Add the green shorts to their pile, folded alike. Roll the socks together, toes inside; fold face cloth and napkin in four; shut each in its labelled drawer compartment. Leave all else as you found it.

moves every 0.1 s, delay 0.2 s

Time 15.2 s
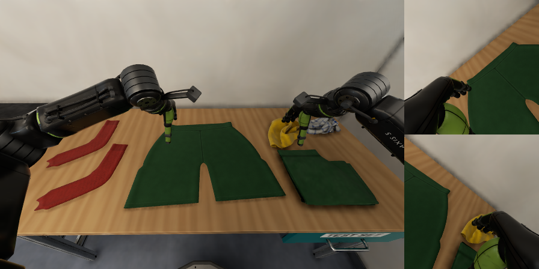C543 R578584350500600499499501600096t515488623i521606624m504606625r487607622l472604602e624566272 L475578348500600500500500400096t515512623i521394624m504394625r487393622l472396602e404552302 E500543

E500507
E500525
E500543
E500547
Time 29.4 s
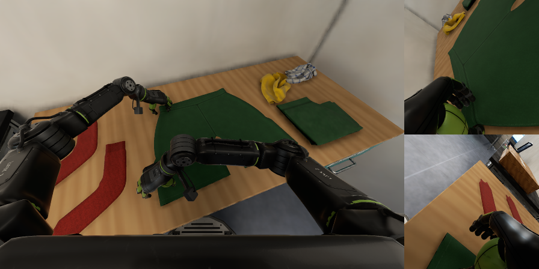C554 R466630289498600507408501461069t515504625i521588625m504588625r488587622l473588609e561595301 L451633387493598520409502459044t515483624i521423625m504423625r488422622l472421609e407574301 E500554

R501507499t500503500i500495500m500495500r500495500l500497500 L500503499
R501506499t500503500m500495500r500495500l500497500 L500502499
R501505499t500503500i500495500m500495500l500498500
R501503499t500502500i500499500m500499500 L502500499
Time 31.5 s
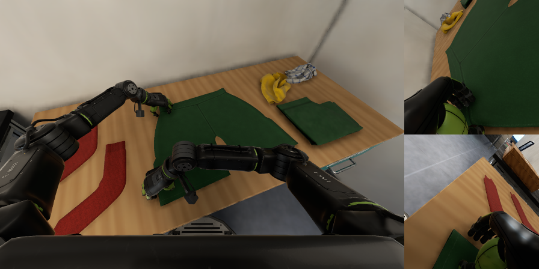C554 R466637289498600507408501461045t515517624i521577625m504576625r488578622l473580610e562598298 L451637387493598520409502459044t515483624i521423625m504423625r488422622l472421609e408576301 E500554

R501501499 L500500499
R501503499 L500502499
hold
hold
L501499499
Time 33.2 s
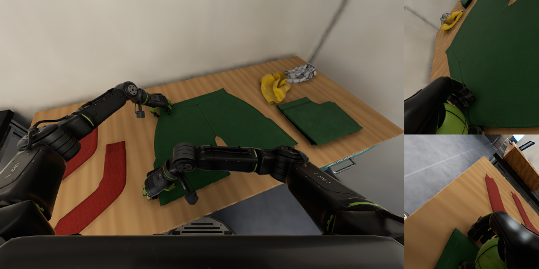C554 R466639289498600507408501461045t515517624i521577625m504576625r488578622l473580610e562598298 L451638388494598520409502459044t515483624i521424625m504423625r488422622l472421609e409577301 E500554

Li500497500
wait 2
R502500500t500504500i500499500m500499500r500494500l500493500 Lt500496500i500501500m500501500r500507500l500506500
Rt501510499i500495500m500497500 L502501499t500488498i500506499m500503499
R503500500t501519497i500490499m500495499r500495500 L503501499t501478495i500511498m500506498l500505500
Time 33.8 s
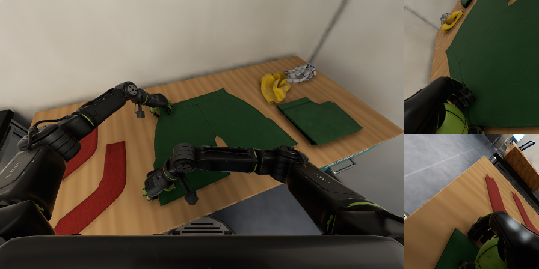C554 R466639289498600507408501461045t515517624i521577625m504576625r488578622l473580610e562599298 L451638388494598520409502459044t515483624i521424625m504423625r488422622l472421609e409577301 E500554

R503500500t502521495i500489498m500494498r500497500l500497500 L502501499t502471491i500516497m500509498r500503500l500503500
R502500500t502525492i500485497m500491498r500496500l500496500 L502501499t502477492i500515497m500508498r500503500l500504500
R502499500t502519493i500488497m500491498r500494500l500495500 L501500499t502486495i500512497m500507499r500505500l500505500
Rt501510497m500493499r500494500l500495500 L501499499t500497500i500507499m500505500r500506500l500506500
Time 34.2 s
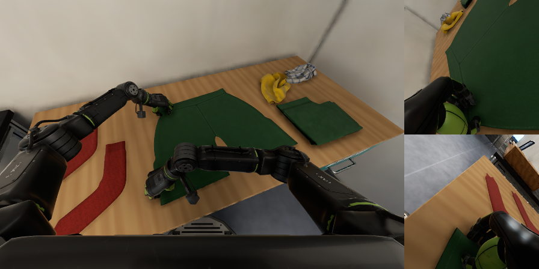C554 R466640289498600507408501461022t516533622i521568624m504572624r488571622l473573610e563598298 L452638388494598520409502459016t516462620i521433624m504429624r488429622l472427609e409577301 E500554

R502499500t500501501i500496499m500496500r500494500l500494500 L502499500t499503503i500504500r500505500l500505500
R503499500t499497502i500497500m500498501r500495500 L503499500t499505504m500502501r500505500l500505500
R503499500t499495503i500498500r500496500l500496499 L503499500t499506503i500502500r500504500l500504500
R503499500t499495503r500497500l500497500 Lt499506503i500500501m500501501r500504500l500504500
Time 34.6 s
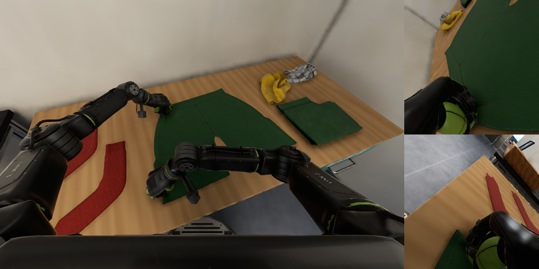C554 R467640290498600507408501461000t517547618i521561623m504563623r488564622l472567610e564598298 L453639388493598520409502459000t517452617i521440623m504437623r488436622l472434609e410577301 E500554

R503499500t500498501i500498500m500499500r500497500l500497500 L503499500t500503501
R503499500t500503500i500497500m500498500 L503499500t500500501i500500501m500502501r500502500l501502500
Rt501506498i499496499m500497500l500498500 Lt500496499i500501500m500502500r500502500l501502500
R503500500t502513495i499492498m500495499r500499500 L503499500t501489496i500505499m500505499
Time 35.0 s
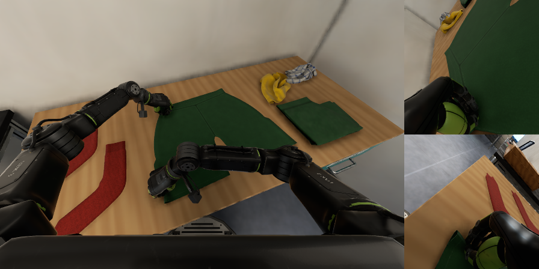C554 R468640290498600507408501461003t516542621i521559623m504562624r488560622l472562609e565598298 L453638388493598519409502459003t516459621i521443623m504438624r488440622l472438609e410577302 E500554

R503500500t502515493i499490496m500494498r500498500l500498500 Lt502485494i500507498m500506498r500502500l500502500
R503500500t502515493i500489496m500495498 L503499500t502483492i499509497m500506498r500502500l500502500
R503499500t502512494i500489496m500496499r500498500l500498500 L503499500t502484492i499510496m500505498r500502500l500502500
Rr500498500l500498500 L503499500t503484492i499511496r500502500l500502500
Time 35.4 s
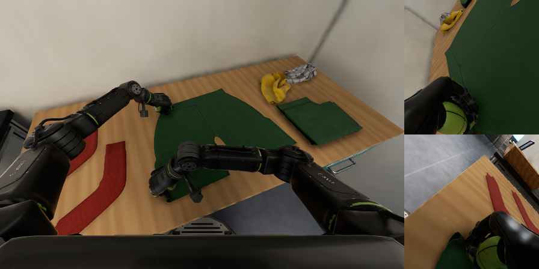C554 R469640290498600507408501461000t516549618i520556623m504557623r488558622l472560609e566598298 L454638389493598519409502459000t516454620i521445623m504443624r488442622l473440609e411577302 E500554

R502499500t502511495i499487496m500496500r500498500l500498500 L503499499i500512495m500503499r500502500l500502500
Rt499489507i500500502m500500503r500495500l500494500 Ll500502500
Rt499490506i500499501m500499502r500495500 Lt503484492i499513495m500503499r500502500l500502500
Rt500493505i500497501m500498502r500495500l501494500 L501500499m500504499
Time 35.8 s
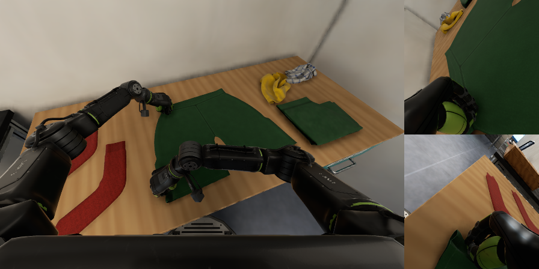C554 R469640291498600507408501461000t516551618i521557624m504554623r488555622l472557609e566598298 L455638389493598519409502459000t515451619i521444624m504446622r488445622l473443609e412577303 E500554

Rt500500502i500495500m500495500r500495500l501496500
Rt500503501i500495500m500495500 Li499514495r500501500l500501500
Rt500504500i500493499m500494500 Lt504484492
Rt500504499i500493498 Lm501503499r500501500l500501500
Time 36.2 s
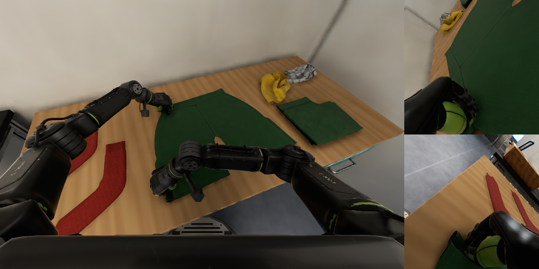C554 R469639291498600507408501461000t515543624i521555626m504553626r488550622l472551610e566598298 L455638389493598520409502459000t515451619i521445624m504447623r488447622l473445609e412577303 E500554

Rt501511496i499492497m500496498 Lt504483492i500514494m501504499r500501500l500501500
Rt503525490i498485494m501492495
Rt505535484i497481492m501489494 Li499515494r500501500l500501500
Lt503482491m500504498r500501500l500501500
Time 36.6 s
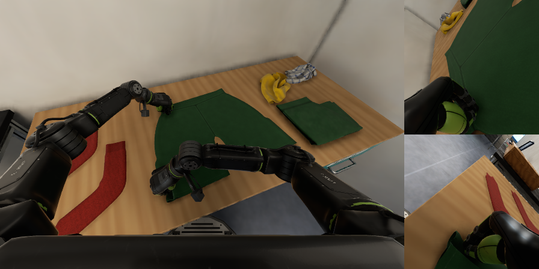C554 R469639291498600507408501461000t514544625i522550626m504548626r488547622l473549610e566598298 L455638389493598520409502459000t515451620i521445624m505448623r488448622l472446609e412577303 E500554

hold
Rt504532484 Lm500504498r500501500l500501500
Li498516493m500505498
R502500499 L501500499t504482490r500501500
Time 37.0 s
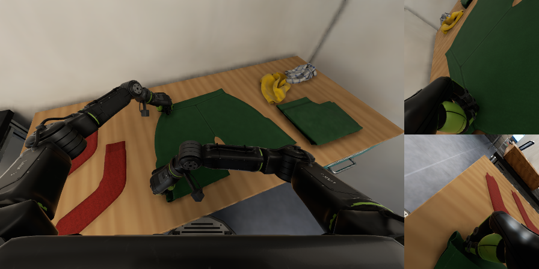C554 R469639291498600507408501461000t515547625i522551626m507547626r488547622l473549610e566598298 L455638389493598520409502459000t515450620i521445625m505448623r488449622l472447609e412577303 E500554

R502496499 L501497499
R501493499 L500493499l500501500
R500490499 L500490500
R500489498m498490494 L501488500
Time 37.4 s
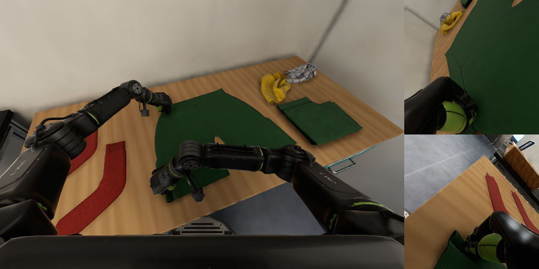C554 R470638291498600507408501461000t516547625i522551626m507548626r488547622l473549610e566598298 L455638389493598519409502459000t514450620i519444625m504448624r488450622l472448609e412577303 E500554

R501489498 L501488499
R501490499 L501490498
Rt502497501i499499500m501503500r500504500l500501500 L501494499r500499500l500498500
Rt502494501i499500500l500503500 L501497499t503489494i502513495m500503498
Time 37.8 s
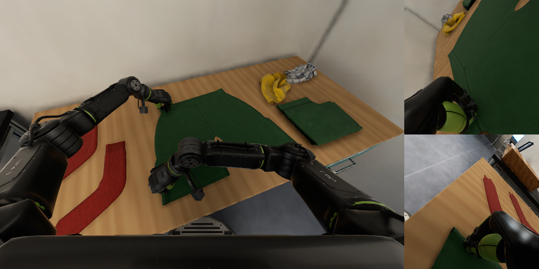C554 R470634290498600507408501461000t513549624i522550626m502547626r488547622l473549610e566596299 L455633389493598520409502459000t514450620i518444625m504448624r488450622l472449609e410575303 E500554

Lt502497498i502508498m500501500
Rt501496500i500498499 Lt501506501i502503499m500498501
Rm500501500 Lt500508502i500501500m500497501
hold
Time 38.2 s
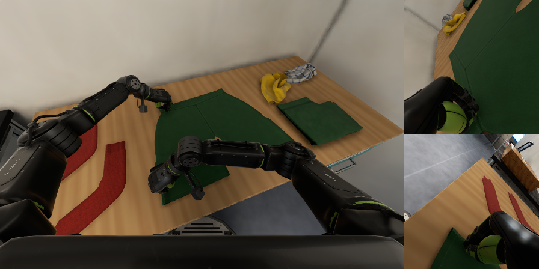C554 R470634291498600507408501461000t514545624i521553626m503549625r488551622l473552610e566596299 L455633389493598520409502459000t515452620i521445625m504448624r488449622l472447609e410574302 E500554

Rt501499499m500502500 Lt500503501
Rt501500499 Lt500505502i500502501m500502501
Lt500502502i500503501m500504501
Rt502503499i501502500m500499500
